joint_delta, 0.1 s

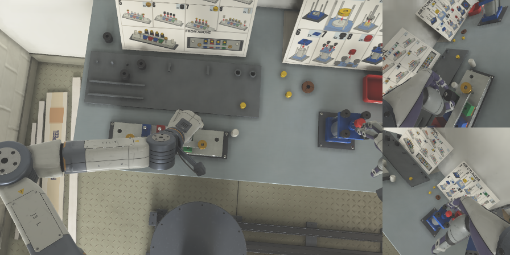R joints 87 95 -89 126 79 -53 17, 439 -373 233, 0 0 -100, 95 30 0, 96, tips 15 -12 123, 21 106 124, 4 106 125, -13 107 122, -28 104 102. L joints 76 46 -101 123 37 -57 63, 468 88 101, -1 1 -100, -87 50 1, 19, tips 15 -23 124, 16 -67 126, 7 -45 63, -10 -43 56, -22 -42 51. Torso joints 735. Camera 325 86 1078, 16 0 -99, 9 -100 1

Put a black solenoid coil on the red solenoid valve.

Rt500500500i500500500m500500500r500500500l500500500 L500500500500500500500501t500501500i500497500m500501505r500502503l500501502
